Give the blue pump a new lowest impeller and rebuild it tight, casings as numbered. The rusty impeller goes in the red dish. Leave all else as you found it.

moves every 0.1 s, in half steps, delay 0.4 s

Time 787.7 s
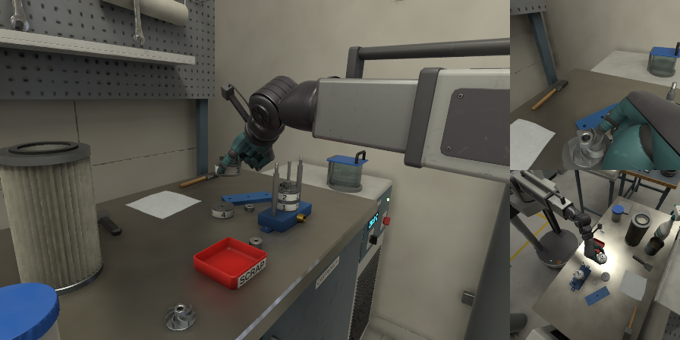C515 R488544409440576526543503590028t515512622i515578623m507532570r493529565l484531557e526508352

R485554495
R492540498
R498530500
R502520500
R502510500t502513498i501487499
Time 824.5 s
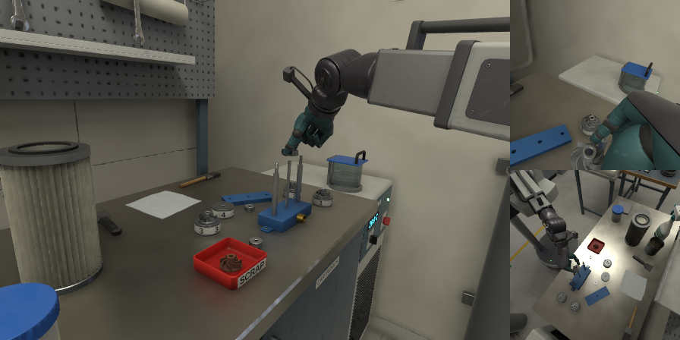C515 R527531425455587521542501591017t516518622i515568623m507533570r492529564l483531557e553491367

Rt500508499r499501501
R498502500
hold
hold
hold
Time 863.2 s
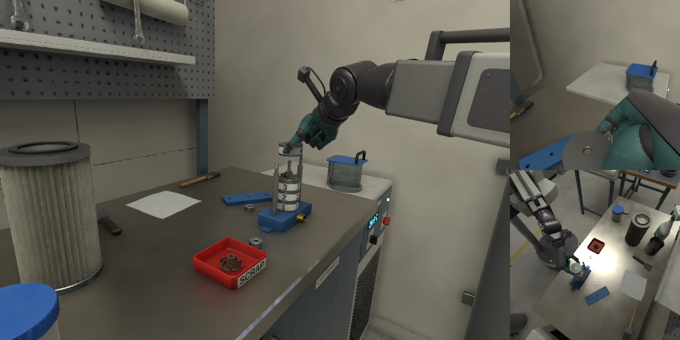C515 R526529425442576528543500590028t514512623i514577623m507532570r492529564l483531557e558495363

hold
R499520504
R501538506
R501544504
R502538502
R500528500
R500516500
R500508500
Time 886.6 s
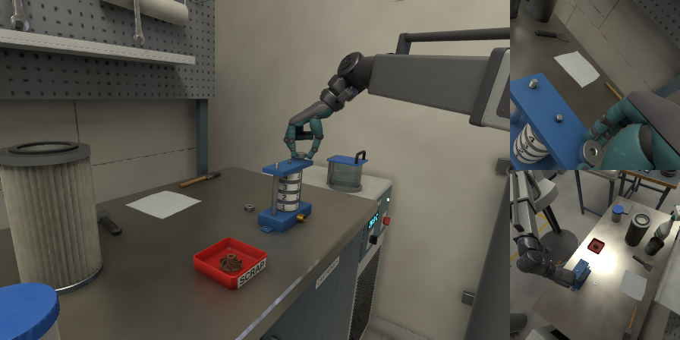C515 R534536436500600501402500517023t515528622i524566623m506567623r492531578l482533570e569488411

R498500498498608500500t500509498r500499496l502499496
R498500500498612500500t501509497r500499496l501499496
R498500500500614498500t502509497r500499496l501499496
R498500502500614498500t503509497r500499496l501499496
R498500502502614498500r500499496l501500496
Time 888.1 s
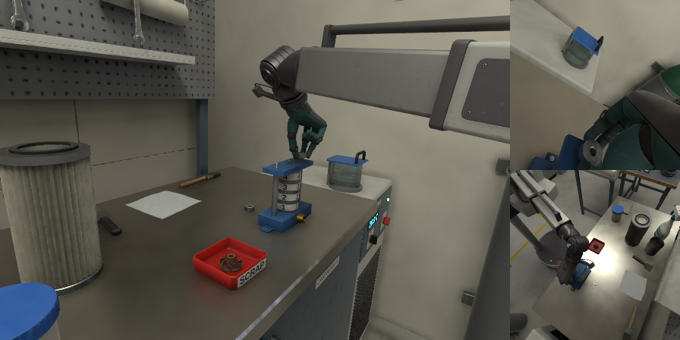C515 R534536437499600500588501548020t514530621i524565623m506566622r492529565l483531557e525487399

R500500502i500501500m500501500
Rt500499500i500501500
Rt500497500i500503500m500503500
Rt500495500i500505500m500506500r500500503l500499504
Rt500495500r499501506l499500505
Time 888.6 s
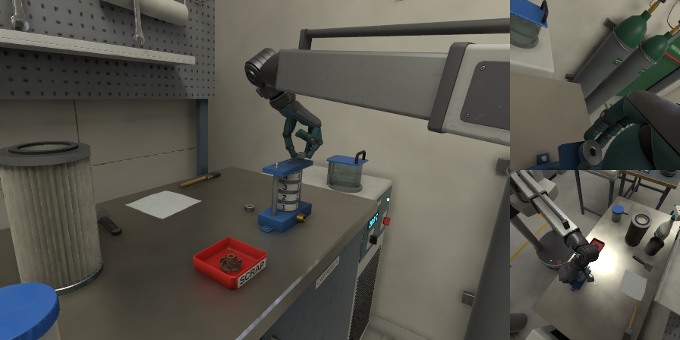C515 R534536437500600500598500520024t514528621i524567623m506568623r492528566l483531557e521487407

Ri499503500m500503500l499501509
R500500500500498500500t501498500r499500505l500501508
R500500500500464502500r500501503l500501504
R500500500500420502500r500501503l500501502
R500500498500394500500r500501502l500501502
R500500498502388500500r500501503l500501502
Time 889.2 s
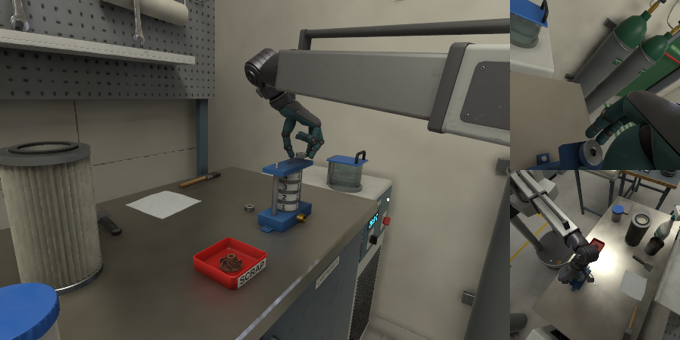C515 R534536437500600500598500521035t514523621i524572623m506573623r492529573l482531565e521487407

R500500498502388502500l500501502
R500500498502388502500l500500502
R500498500502388502500l500500503
R502498500502388502500
R502498500502388502500
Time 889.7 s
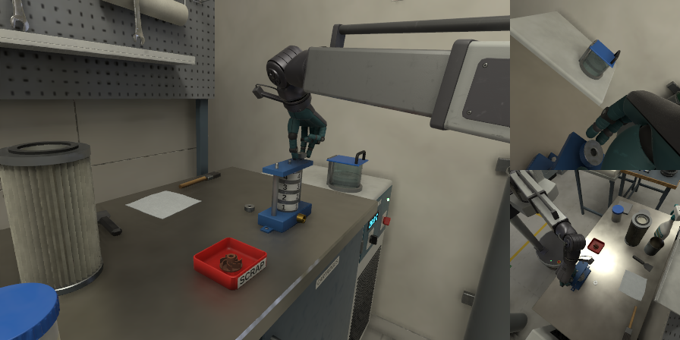C515 R533536437500600499545501589036t515522621i523572623m506573623r492531577l482532568e537488390

R502498500501388504500m500499500
R502498502501388504500t500504500i500496500m500495500
R502496502501388504500
R500496502501388504500i500495500m500495500
R500498502500390502500t500503501i500495500m500495500
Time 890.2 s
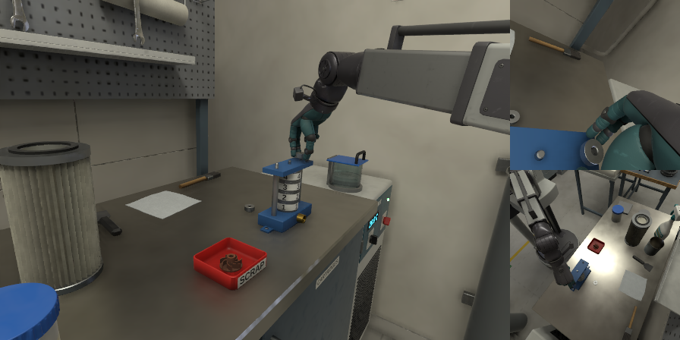C515 R534536436501600499447501585036t515522621i523572623m506573623r492531578l482532570e560488392

R501498504500422502500t500503501i500496500
Rt500504500m500497500
R500500500498528502500t500502499m500498499
R498502498498580500500t500507497i500495499m500495498r500500498l501500498
R498500498498606498500t501512496i499492498m500493497r500499496l501499496
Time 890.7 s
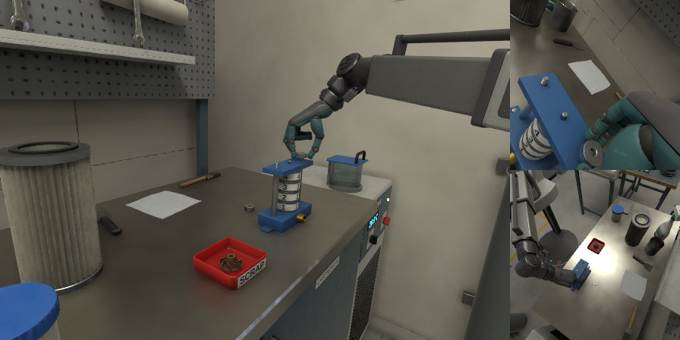C515 R534536437500600501400500509024t515527622i523566623m506566623r492531578l482532570e569488414

R498500500500612498500t501513496m499491497l502499496
R498500502502614498500i499493498m499490496r500499496l502499496
R498500502502614498500r500499496l502500496
R498500502502614498500r500499496l501499496
R498500502500614498500t502512496m500491497r500499496l501499496
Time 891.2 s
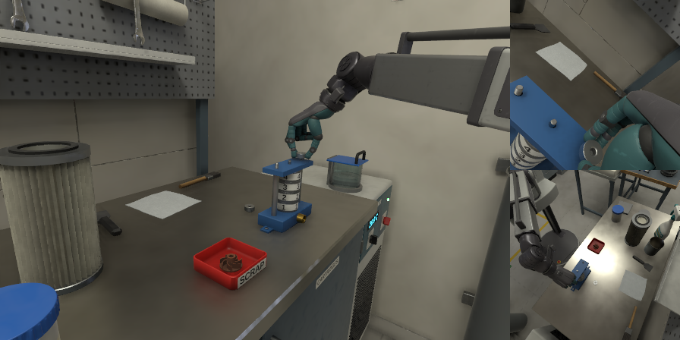C515 R534536436500600499427501568020t515530621i524564623m507566623r492530575l482531567e565488398

R500500502500614498500r500499496l500499496
R500500502501612496500r500499496
R498500502501612496500r500499496
R498500502501614496500r500499496l500501498
R498498502498614498500
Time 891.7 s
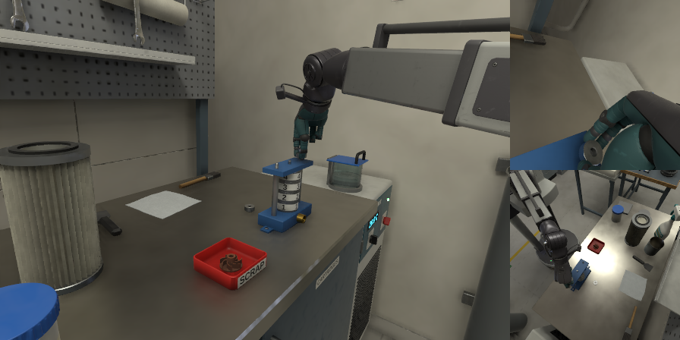C515 R534536437499600499521501598019t516530621i524564622m507565623r492529570l484530561e544488388

R498498502498610498500t501511497i499495499m499493498r500500498
R498498502498574498500t500505499i499498500m500497499r500501500l500500501
R498498502498526498500t501500500i500501500m500500499r500500502
R500500500498468500500t501499500m500500499
R500500500500420500500t501499500m500500499r500500501
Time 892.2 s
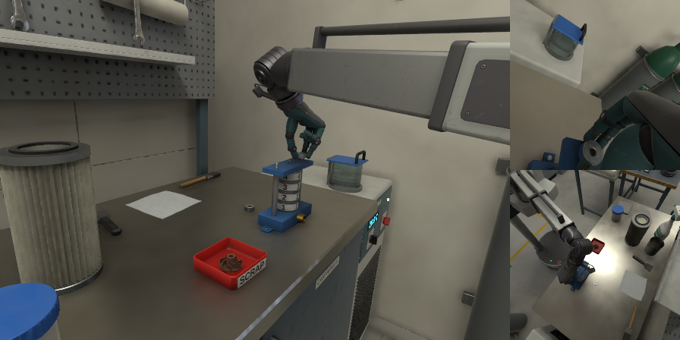C515 R534536437499600500594501533020t516530621i524564622m506565623r492528566l483531557e523487403

R500500498500396500500t500499500i500501500m500501500
R500500498500390500500t499498500i500502500m500502500
R500500500502388502500t499494500i500506500m500507501r500501502l500500503
R500500500502388502500t499495500i500507500m500506500r499502506l500501507
R500500498502388502500i500505500m500504500l499501506
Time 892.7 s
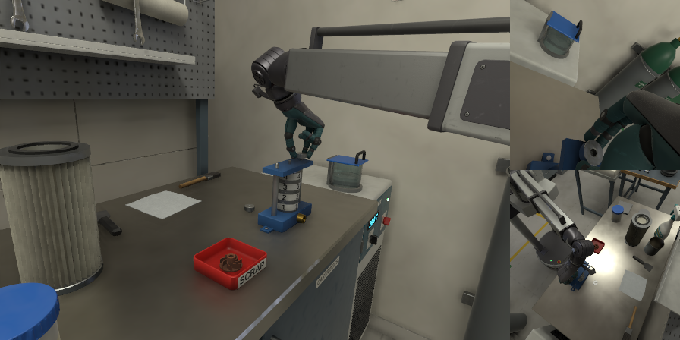C515 R534536437500600499577500564024t517528622i524566623m506567622r492528568l483531558e528488396

R500498500502388502500r499502506
R500498500502388502500r500501503l500500502
R502498502501388504500t500501500i500501500m500499500r500501504l500501506
R502498502501388504500t500505500i500498500m500496500l500501506
R502496502499388504500t500504500i500494500m500495500
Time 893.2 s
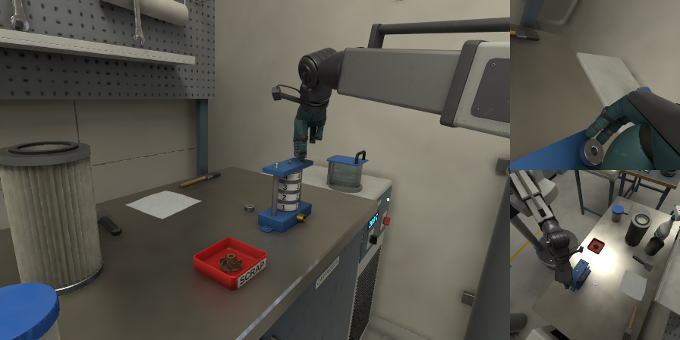C515 R534536436501600499486501599035t515523622i524573623m506573623r491530574l482531564e552488388

R500496502499386504500t500504500i500491500m500495500
R500498502499390504500t500503500i500497500m500495500
R502498502499424504500t499503500i500497500m500495500
R500498502500468502500t499503500m500499500
Rt500503499i499498500m500498499r500500498
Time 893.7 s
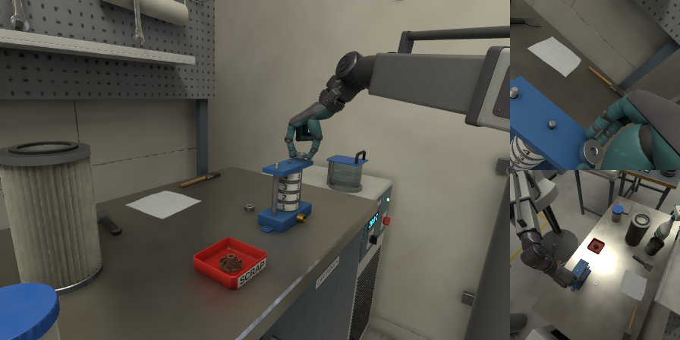C515 R534536436501600500408501539026t516527622i524568623m506569623r491531579l482532570e568488405

R500500500t501507497i499496499m500496498r500499496l501499497
R500500502498502500500t501510497i499495499m500495498l502499496
R498500500498536500500t502513495i499493498m500493497r500499496
R498500500498582500500i499493498r500499496l502499496
R498500498500606498500t502516495i499491498m499492497r500499496l501499496
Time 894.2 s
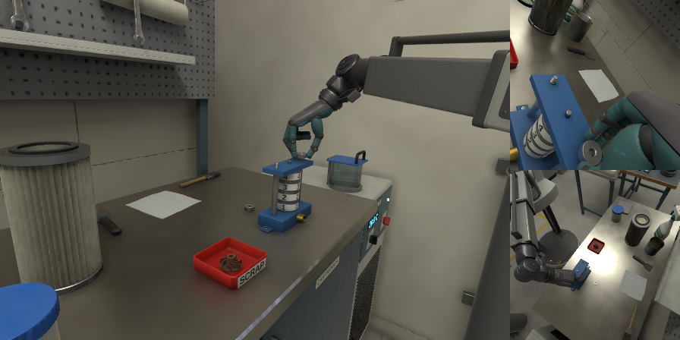C515 R534536436500600500400500507022t515529621i524566623m506566623r491531577l482532569e569488414

R496500499500612498500t503518494i498490498m499491497r500499496l501499496
R496500499502612498500t503519493i498488497m499489496r500499496l501500496
R496502501502612498500t504520492r500499496
R498502502500612498500r500499496l500500498
R498500502500612498500t504521492r500499496l500500498
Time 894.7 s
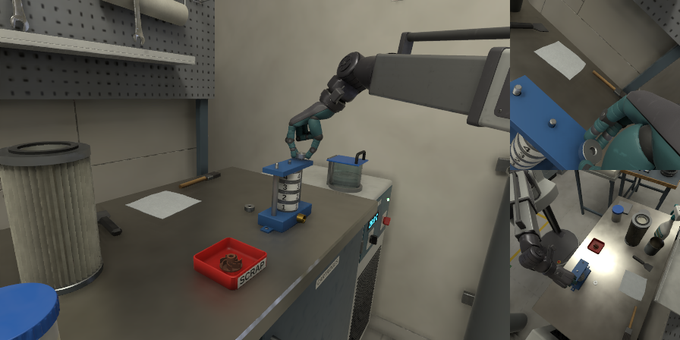C515 R534536436500600499427501569019t514531621i524565623m506565622r492529572l484530563e565488398

R498500502501614496500
R497500504501614496500i498488497r500500496l500501499
R497500504501612496500
R497500504500612498500
R497500504498612498500
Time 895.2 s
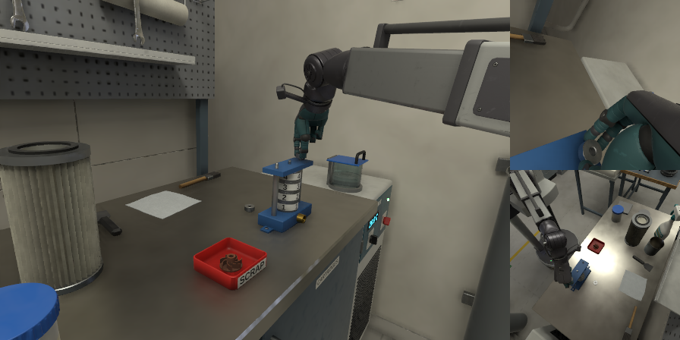C515 R534536436499600499521501598019t515531621i524565623m506564622r492528567l484530558e544488388

R499500504498610498500t503518493i498490497m500492497r500500498l501500500
R499500504499576496500t502508498i499496499m500497499r500500499l501500500
R500500502498528498500t501500500i500501500m500501500r500500501l500500501
R500500500498468500500t501499500r500500501l500500501
R500500500498420500500i500501500
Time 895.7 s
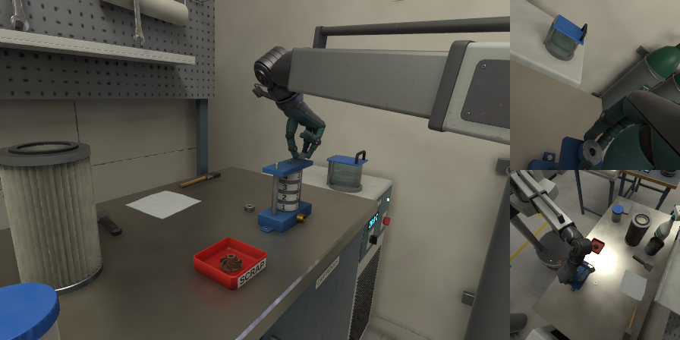C515 R534536437499600501594501533019t514531621i524565623m505564622r492528565l483531557e523488403

R498500500500394500500t500499500i500501500m500501500r500500499
R498500500502388502500t500498500i500502500m500502500
R500500500502388502500t500494500i500506500m500506500r500500502l500500502
R502500500502390502500t500493500i500505500m501506500r499501505l499500505
R500500498502388502500t501496500
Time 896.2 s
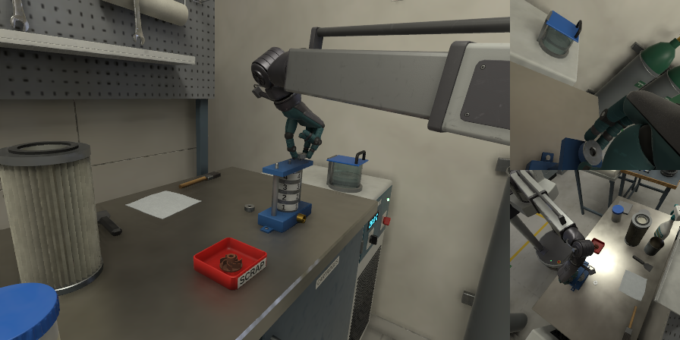C515 R534536437500600499577500564023t514528621i524567623m505567622r492528566l483531557e528488396

R500500498502388502500r500501503l500501508
R502498500502388502500i500501500r500501503l500501505
R502498502502388502500t500501500r500502507l500502508
R500498502499388504500t500504500i500497500m500496500
R500498502499388504500i500494500m500493500
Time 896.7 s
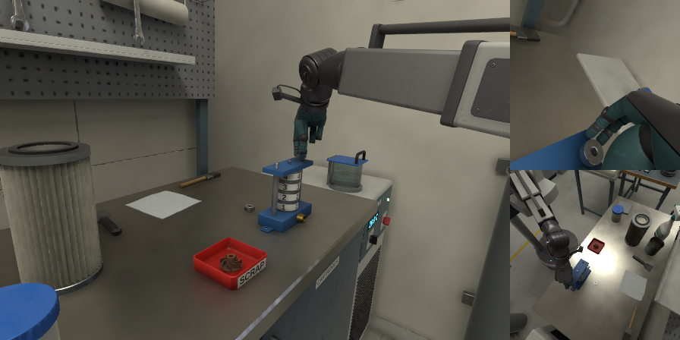C515 R534536436501600499485501599036t515522621i524572623m506573622r492529571l482531563e552488388

R502498502499388504500t500504500i500492500m500496500
R502498502499390504500i500497500m500496500
R500498502500424502500t500503500i500497500m500501500
R500498502498470502500i500502500
R498500500498528502500t500503500
